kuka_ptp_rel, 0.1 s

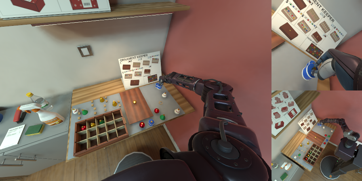R joints 59 60 -84 66 61 -27 33, 573 -424 124, 7 -1 -100, 98 -16 7, 2, tips 12 29 104, 13 50 105, 6 36 58, -8 34 52, -18 34 46. Torso joints 827. Base. Head -20 50. Camera 123 -30 704, 60 -22 -77, -34 -94 0

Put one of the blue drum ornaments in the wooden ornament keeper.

PTP_REL {A1 -0.46, A2 0.75, A3 0.57, A4 5.27, A5 -3.18, A6 -1.55, A7 2.16}
GRIP(0.4)
